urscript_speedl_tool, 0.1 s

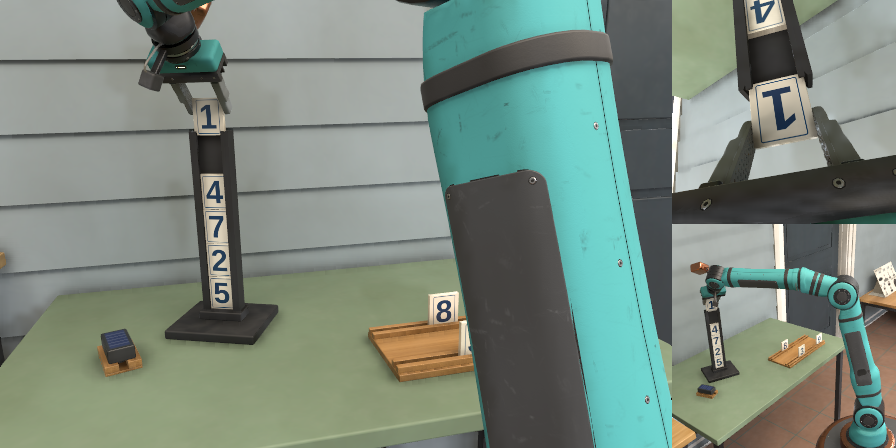R -221 3 932, 13 72 69, -98 0 19, 55. Camera 413, -1 23 97, 100 2 0

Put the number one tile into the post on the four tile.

speedl(in_tool([0.036, -0.002, 0.036, 0.00, 0.00, 0.00]), a=5)
rq_move(150)
